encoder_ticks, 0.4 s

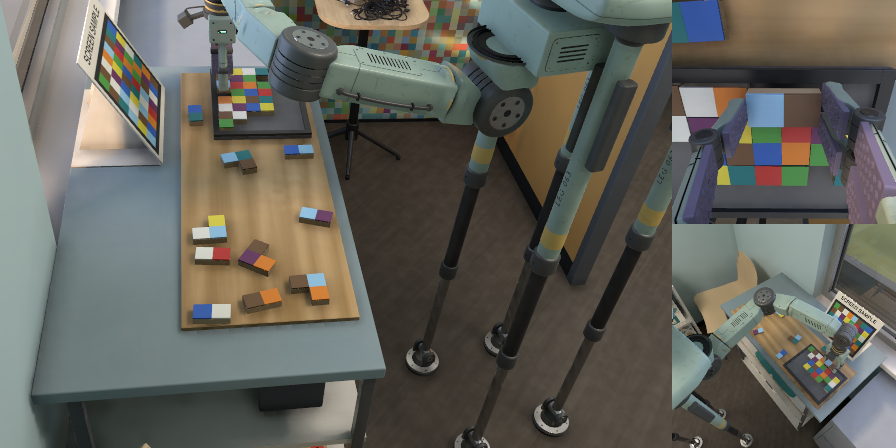R joints 0 104 88 88 76 93 -77, 617 -395 66, -1 0 -100, -21 -98 0, 55. Torso joints 583. Base. Camera 943 936 879, -32 -68 -66, -93 35 9
2053,3228,3049,3045,2913,3104,1176,55,583,0,0,2048

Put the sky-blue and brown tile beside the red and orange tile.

2049,3225,3049,3049,2917,3100,1176,46,583,0,0,2048
